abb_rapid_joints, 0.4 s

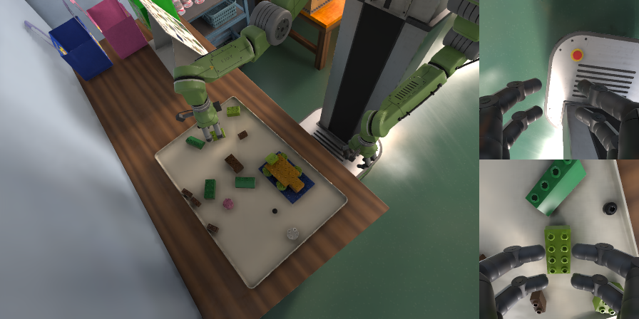R joints -4 -12 71 43 135 127 -107, 510 -164 800, 0 0 -100, -40 -91 0, 26, tips 18 -21 131, 18 21 131, -18 20 130, -18 -20 130. L joints -7 -45 2 106 160 74 -98, 125 192 559, 0 0 -100, 11 -99 0, 40, tips 18 28 146, 18 -28 146, -18 -28 146, -18 28 146. Torso joints 662. Base. Camera 640 332 1516, -15 -43 -89, -77 62 -17
T_ROB_R: MoveAbsJ [-4.4,-12.3,70.6,43.1,134.8,127.1,-106.9], vmax, fine, tool0;
T_ROB_R: g_MoveTo 25.6;
T_ROB_R: Set_thumb [17.9,-21.0,130.5];
T_ROB_R: Set_index [18.4,20.5,130.6];
T_ROB_R: Set_middle [-18.4,20.2,130.3];
T_ROB_R: Set_ring [-18.4,-20.2,130.3];
T_ROB_L: MoveAbsJ [-6.6,-45.4,1.8,106.1,159.6,73.6,-97.7], vmax, fine, tool0;
T_ROB_L: g_MoveTo 39.6;
T_ROB_L: Set_thumb [18.4,27.9,146.2];
T_ROB_L: Set_index [18.4,-27.7,146.4];
T_ROB_L: Set_middle [-18.4,-27.7,146.4];
T_ROB_L: Set_ring [-18.4,27.7,146.4];
Set_torso [662.3];
Set_base [0.0,0.0,0.0];

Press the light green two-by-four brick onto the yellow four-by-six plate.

T_ROB_R: MoveAbsJ [-4.5,-12.0,67.0,44.2,137.5,122.9,-104.7], vmax, fine, tool0;
T_ROB_R: g_MoveTo 22.3;
T_ROB_R: Set_thumb [18.9,-18.1,130.5];
T_ROB_R: Set_index [18.4,17.5,130.5];
T_ROB_R: Set_middle [-18.4,18.2,130.3];
T_ROB_R: Set_ring [-18.4,-18.2,130.3];
T_ROB_L: g_MoveTo 40.1;
T_ROB_L: Set_thumb [18.4,28.2,146.2];
T_ROB_L: Set_index [18.4,-28.2,146.4];
T_ROB_L: Set_middle [-18.4,-28.2,146.4];
T_ROB_L: Set_ring [-18.4,28.2,146.4];
Set_base [0.1,0.1,0.0];
